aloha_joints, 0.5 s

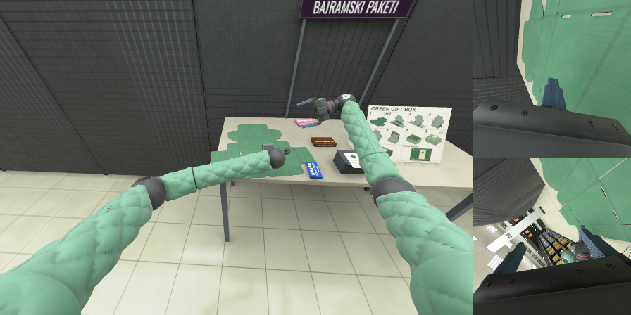R joints 56 34 -19 55 106 -94 38, 987 -419 231, 14 92 -36, -40 -28 -87, 110. L joints 62 6 -81 86 5 -81 -9, 888 -209 64, 84 3 -54, -54 -2 -84, 0. Torso joints 653. Base. Camera 152 -11 644, 78 -6 -63, -7 -100 0
[1.085, 0.112, -1.412, 1.495, 0.084, -1.419, -0.149, 0.00, 0.979, 0.597, -0.336, 0.967, 1.842, -1.634, 0.656, 1.00, 0.653, 0.000, 0.000, 0.000]

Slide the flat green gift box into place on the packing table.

[1.115, 0.018, -1.370, 1.183, 0.235, -1.239, -0.264, 0.00, 0.977, 0.598, -0.336, 0.971, 1.843, -1.633, 0.658, 1.00, 0.654, 0.000, 0.000, 0.000]
